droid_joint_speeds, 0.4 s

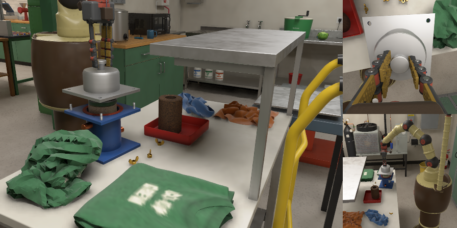R joints 31 23 27 81 0 49 -30, 571 -328 312, -1 0 -100, -2 -100 0, 34. Torso joints 363. Camera 1329 -1020 483, -54 78 -33, 82 57 3

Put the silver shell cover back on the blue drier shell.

[0.01, 0.10, 0.06, -0.02, 0.00, -0.14, -0.01, 1.00, 0.000]
